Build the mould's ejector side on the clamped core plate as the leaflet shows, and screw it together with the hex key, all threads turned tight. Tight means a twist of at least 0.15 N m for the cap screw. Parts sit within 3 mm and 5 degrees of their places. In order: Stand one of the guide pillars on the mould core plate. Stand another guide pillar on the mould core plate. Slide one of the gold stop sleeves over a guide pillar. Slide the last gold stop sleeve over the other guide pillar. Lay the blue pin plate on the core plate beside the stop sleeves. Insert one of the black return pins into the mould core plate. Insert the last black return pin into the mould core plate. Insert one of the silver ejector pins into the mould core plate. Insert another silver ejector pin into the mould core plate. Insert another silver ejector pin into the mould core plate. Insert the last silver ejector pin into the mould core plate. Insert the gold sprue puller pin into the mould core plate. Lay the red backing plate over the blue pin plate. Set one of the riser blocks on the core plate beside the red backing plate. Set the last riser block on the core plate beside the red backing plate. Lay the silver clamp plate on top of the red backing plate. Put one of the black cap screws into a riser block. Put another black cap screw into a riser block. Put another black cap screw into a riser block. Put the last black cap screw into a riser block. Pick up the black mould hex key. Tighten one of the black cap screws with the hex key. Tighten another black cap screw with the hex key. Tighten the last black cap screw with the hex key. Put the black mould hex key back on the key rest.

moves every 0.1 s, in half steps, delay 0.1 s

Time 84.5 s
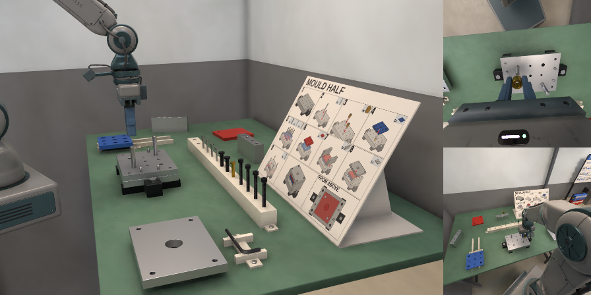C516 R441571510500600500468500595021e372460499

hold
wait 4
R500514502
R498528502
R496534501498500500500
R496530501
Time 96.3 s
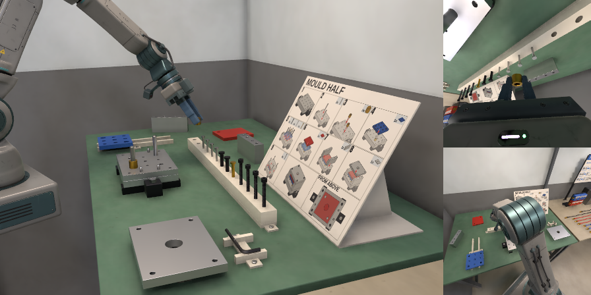C516 R480573550555582484528500596021e388470526

R405488451500518500500e451470445
R421492456500514500500e457478452
R437494463498512502500
R450496468498508502500
R465498479500506502500
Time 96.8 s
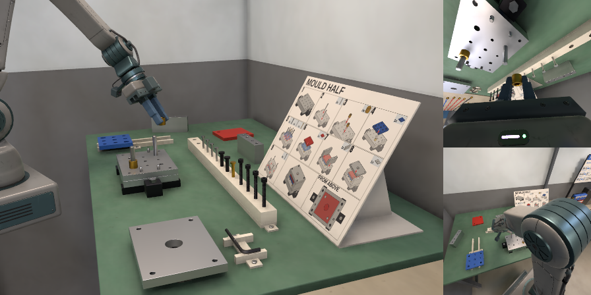C516 R457570539553582476542500591021e376462513

R481498488
R493500495
R500500500498500500500
R500500500
hold
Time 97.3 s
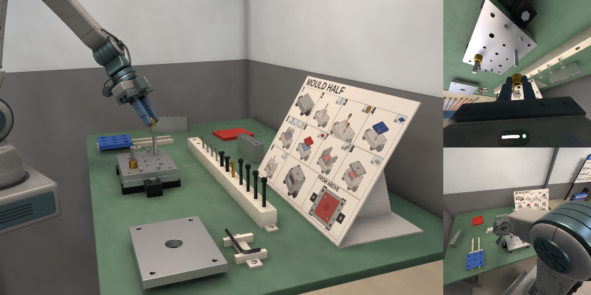C516 R452570536551582475544500590021e373461510

hold
hold
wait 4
R503516497502500502500
R509530494503500503500
R511538494503500505500
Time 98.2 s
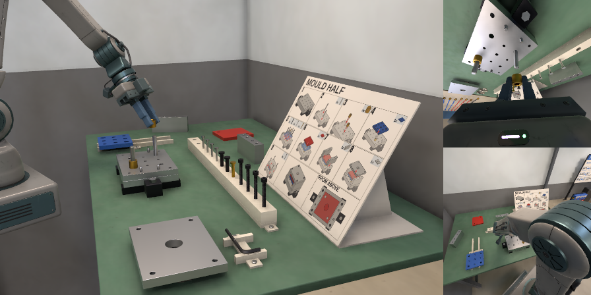C516 R453572535551583475544500590021e374462510

R509532496503500505500
R505524497
R502516500
R500520500
R502534500
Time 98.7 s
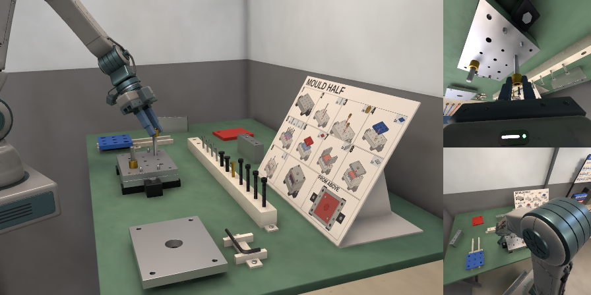C516 R454577535549584477544499590021e378463514

R502556498
R502562498
R498554498
R500542498
R502524498
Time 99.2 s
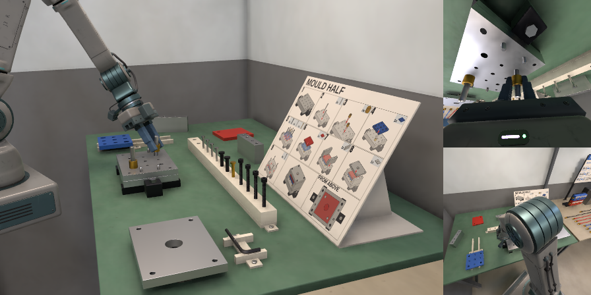C516 R454589535549584477544500590021e384467522

hold
R503502495
hold
hold
R503502495500500502510
hold
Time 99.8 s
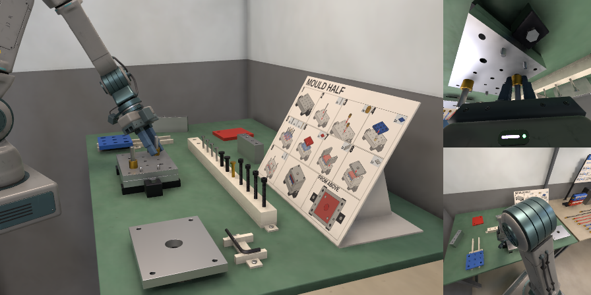C516 R454591535549584477544499590023e385468524

R502500500500500500500
hold
R498488502
R498470502
R487456517503506503517
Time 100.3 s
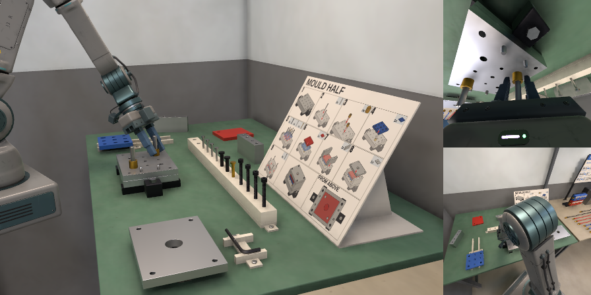C516 R454590535548584477544500590031e385468523

R468454542508514507500
R449466566513524512530
R435482586516528515500
R428496593518532517521
R427502598518532517500
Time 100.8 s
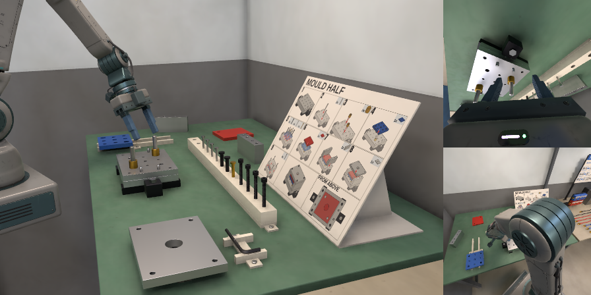C516 R443581549537590478559496581079e379465519

R425502596518532517520
R425504598518532518500
R425504598520534518504
R427504598520534516500e510512526
R427502598518532517500
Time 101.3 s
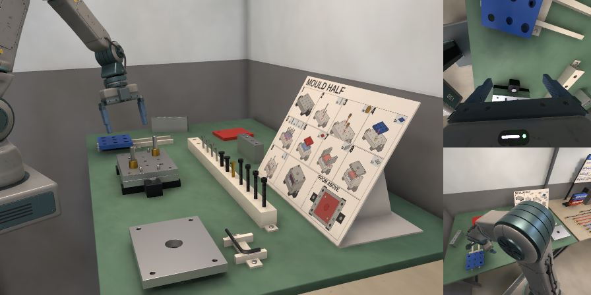C516 R424582575517597486580494559110e379467526

R427504598518532517500
R431514595518530517500
R437528585518528515500
R454540563513522512500
R477544534508512507500
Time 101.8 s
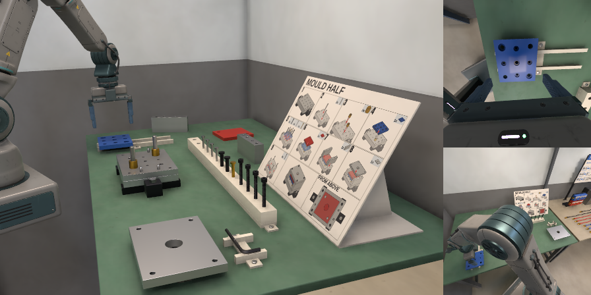C516 R406586598502600498594499535110e381471535

R492536512
R500518500
hold
hold
hold
